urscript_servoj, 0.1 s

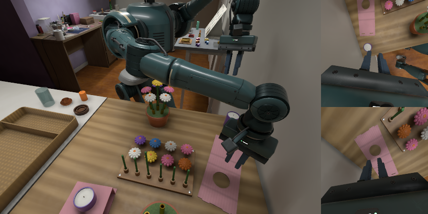R joints 95 30 -105 43 -78 86 -75, 622 -328 125, -1 -1 -100, -100 6 1, 18. L joints 131 2 -123 81 -43 57 -34, 484 -73 257, 16 -25 -96, -98 4 -17, 20. Torso joints 358. Base. Camera 609 -645 517, -48 60 -64, 78 63 1
servoj([1.6653, 0.5262, -1.8333, 0.7473, -1.3599, 1.4989, -1.3131]) # right
rq_move(214) # right
servoj([2.2814, 0.0342, -2.1408, 1.4149, -0.7566, 0.9883, -0.5925]) # left
rq_move(209) # left
set_torso([0.358])
set_base([0.000, 0.000, 0.0000])

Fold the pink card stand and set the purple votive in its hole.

servoj([1.6510, 0.5264, -1.8336, 0.7476, -1.3624, 1.4842, -1.3129]) # right
servoj([2.2913, 0.0295, -2.1544, 1.4168, -0.7378, 0.9781, -0.5159]) # left
set_base([0.000, 0.000, -0.0001])
